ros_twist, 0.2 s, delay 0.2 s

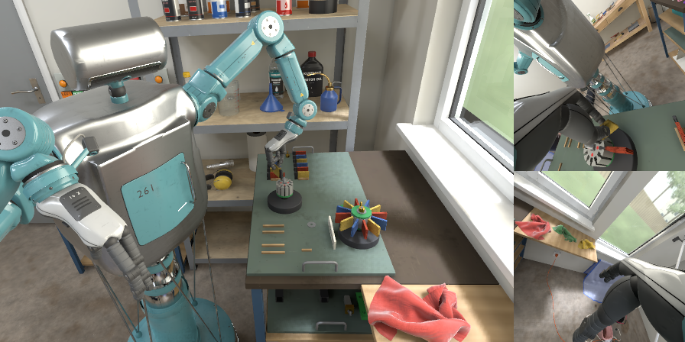R 390 -266 1178, 0 0 -100, 100 0 0, 96, tips 15 -12 123, 21 106 124, 4 106 125. L 209 429 941, -1 -3 -100, 42 91 -3, 0, tips 15 -38 124, 17 -54 125, 7 -45 63. Base. Camera 770 -412 1541, -52 68 -52, 81 58 -6

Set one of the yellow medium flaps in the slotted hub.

right_twist: {linear: {x: 0.000, y: 0.000, z: 0.000}, angular: {x: 0.00, y: 0.00, z: 0.00}}
right_gripper: {position: 0.096}
right_thumb: {thumb_x: 0.000, thumb_y: 0.000, thumb_z: 0.000}
right_index: {index_x: 0.000, index_y: 0.000, index_z: 0.000}
right_middle: {middle_x: 0.000, middle_y: 0.000, middle_z: 0.000}
left_twist: {linear: {x: 0.001, y: 0.001, z: -0.008}, angular: {x: 0.05, y: -0.04, z: 0.00}}
left_gripper: {position: 0.000}
left_thumb: {thumb_x: 0.000, thumb_y: 0.000, thumb_z: 0.000}
left_index: {index_x: 0.000, index_y: 0.000, index_z: 0.000}
left_middle: {middle_x: 0.000, middle_y: 0.000, middle_z: 0.000}
cmd_vel: {linear: {x: 0.000, y: 0.000}, angular: {z: 0.00}}
